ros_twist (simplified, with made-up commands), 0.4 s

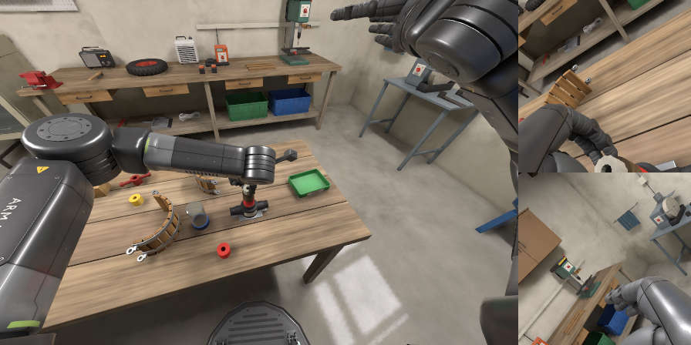R 512 -222 566, 87 48 -10, 49 -87 3, 96, tips 15 -12 123, 21 106 124, 4 106 125, -13 107 122, -28 104 102. L 465 -1 143, 0 -1 -100, -91 -42 0, 23, tips 14 -27 124, 24 -64 125, 6 -65 125, -10 -42 56, -22 -42 51. Base. Head -4 42. Camera 102 -8 586, 70 -6 -71, -8 -100 0

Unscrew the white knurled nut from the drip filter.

right_twist: {linear: {x: 0.000, y: 0.000, z: 0.000}, angular: {x: 0.00, y: 0.00, z: 0.00}}
right_gripper: {position: 0.096}
right_thumb: {thumb_x: 0.000, thumb_y: 0.000, thumb_z: 0.000}
right_index: {index_x: 0.000, index_y: 0.000, index_z: 0.000}
right_middle: {middle_x: 0.000, middle_y: 0.000, middle_z: 0.000}
right_ring: {ring_x: 0.000, ring_y: 0.000, ring_z: 0.000}
right_little: {little_x: 0.000, little_y: 0.000, little_z: 0.000}
left_twist: {linear: {x: -0.003, y: -0.001, z: 0.000}, angular: {x: 0.00, y: 0.01, z: 1.65}}
left_gripper: {position: 0.007}
left_thumb: {thumb_x: 0.003, thumb_y: -0.003, thumb_z: -0.001}
left_index: {index_x: 0.000, index_y: 0.000, index_z: 0.000}
left_middle: {middle_x: 0.000, middle_y: 0.000, middle_z: 0.000}
left_ring: {ring_x: 0.000, ring_y: 0.000, ring_z: 0.000}
left_little: {little_x: 0.000, little_y: 0.000, little_z: 0.000}
cmd_vel: {linear: {x: 0.000, y: 0.000}, angular: {z: 0.000}}
head: {pan: 0.00, tilt: 0.00}
